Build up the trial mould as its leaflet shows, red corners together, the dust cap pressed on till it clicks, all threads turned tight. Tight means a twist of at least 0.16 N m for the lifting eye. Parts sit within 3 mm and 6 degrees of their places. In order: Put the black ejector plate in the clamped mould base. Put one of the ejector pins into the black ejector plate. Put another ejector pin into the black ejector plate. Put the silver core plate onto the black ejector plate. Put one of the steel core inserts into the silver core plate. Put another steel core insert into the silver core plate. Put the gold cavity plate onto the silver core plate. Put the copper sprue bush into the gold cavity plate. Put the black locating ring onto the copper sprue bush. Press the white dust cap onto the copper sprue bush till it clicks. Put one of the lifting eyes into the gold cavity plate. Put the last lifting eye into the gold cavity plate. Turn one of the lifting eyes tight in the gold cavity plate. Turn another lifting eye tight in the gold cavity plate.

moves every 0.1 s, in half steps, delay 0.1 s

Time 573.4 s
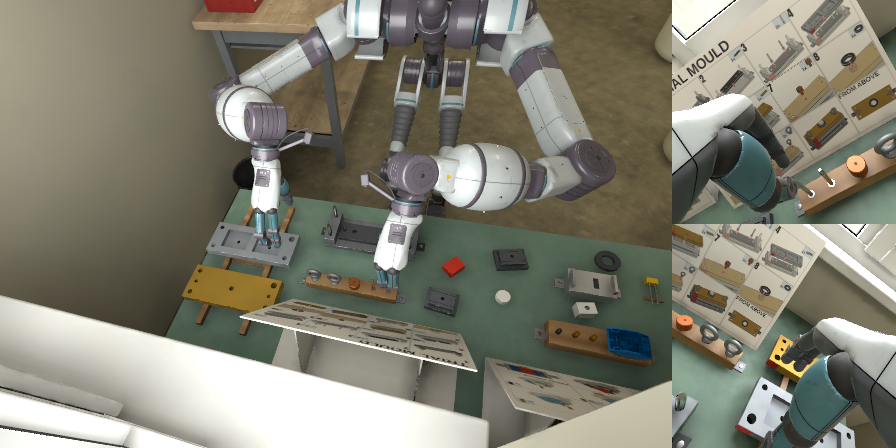C554 R441691392500600500475500403110t522492653i534623655m509623655e395682509 L510697352498600492525508597005t522460653i524424655m508446593e625680408

hold
R503500500
L500500500
hold
hold
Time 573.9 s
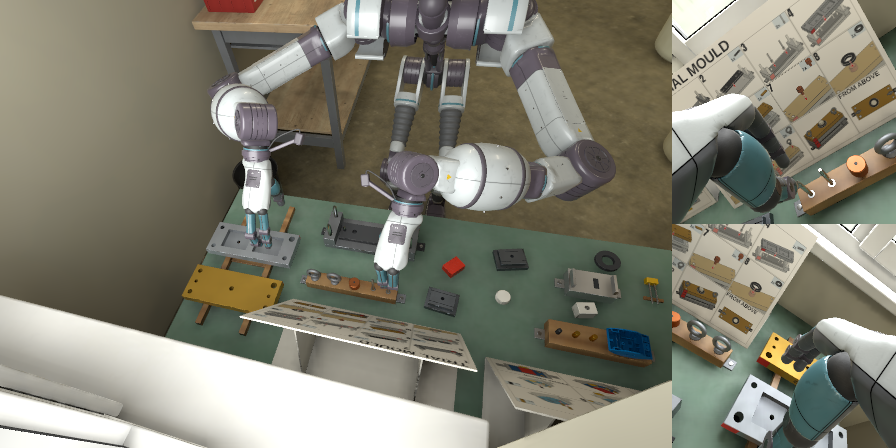C554 R438690392500600499475499403110t522492653i534623655m509623655e394681512 L510697352498600492525508597005t522460653i524424655m508446593e625680408

L498500501
hold
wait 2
L500514500
L503530500
L503546500
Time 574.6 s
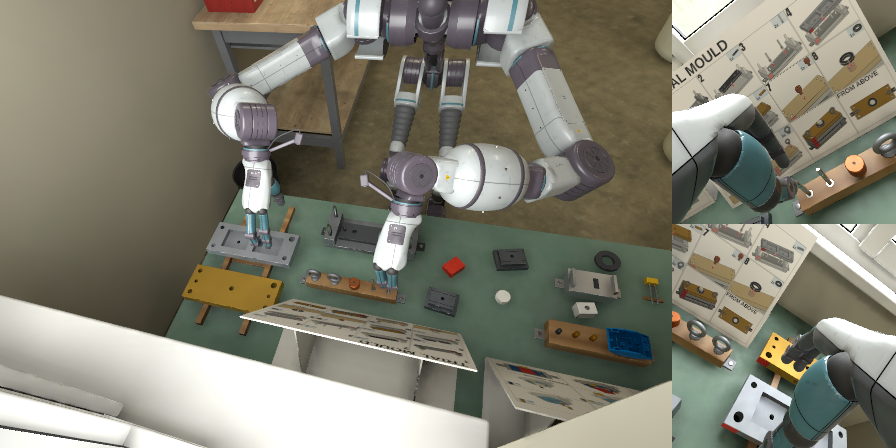C554 R438690392500600499475499403110t522492653i534623655m509623655e394681512 L510698352498600492525508597005t522460653i524424655m508446593e625680408

L502550499
L500552500
L500550500t500499500i500501500e507520508
L500536500e507512505
L500522500t500495499i500504499m500500497
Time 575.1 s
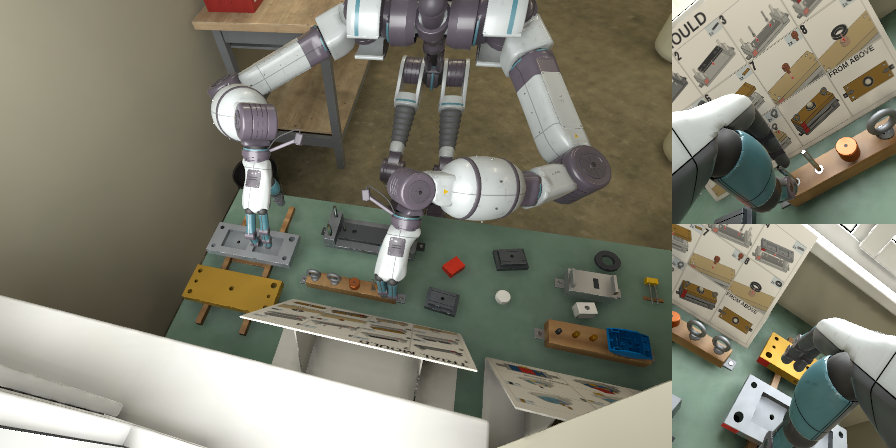C554 R438690392500600499475499403110t522492653i534623655m509623655e394681512 L510711352498600492525508597004t522460653i524424655m508446593e626687410

Lt500501500i500499500m500500499
Lt500498500i500502500
Lt500501501i500499501m500500502
Lt500497501i500503501m500500501
Lt500496500i501504500
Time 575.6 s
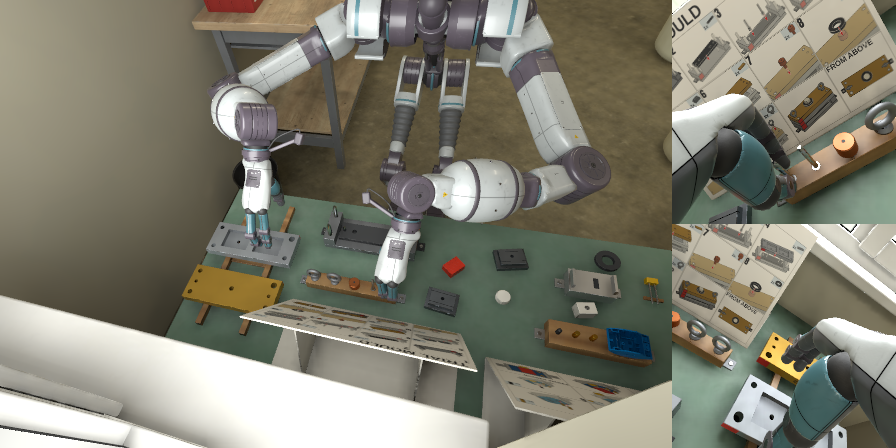C554 R438690392500600499475499403110t522492653i534623655m509623655e394681512 L510712352498600492525508597002t522458653i524425655m508446593e627688411

Lt500494500i501506500
Lt500494500i501506500
Lt500499500i500501500
Lt500497498i500504498m500500499
Lt501493497i501507497m500501496
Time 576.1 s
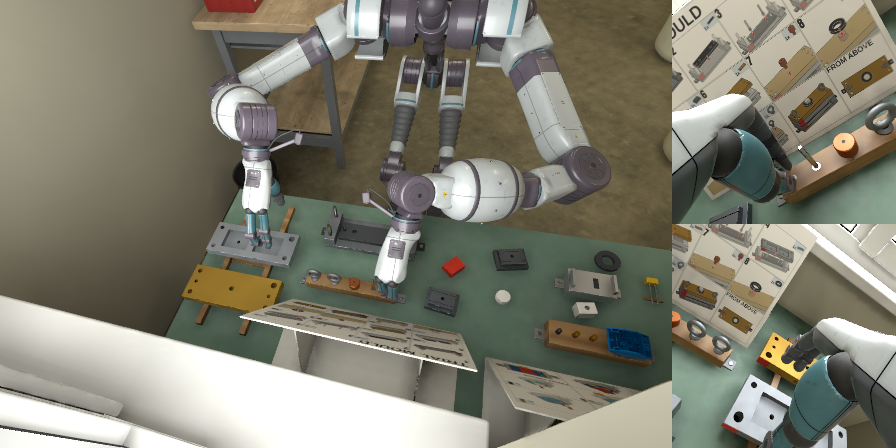C554 R438690392500600499475499403110t522492653i534623655m509623655e394681512 L510712352498600492525508597000t521454654i524430656m508446593e627688411

Lt501492497i501508497
Lt501492498m500500496
Lm500500496
Lm500500496
Lm500500496
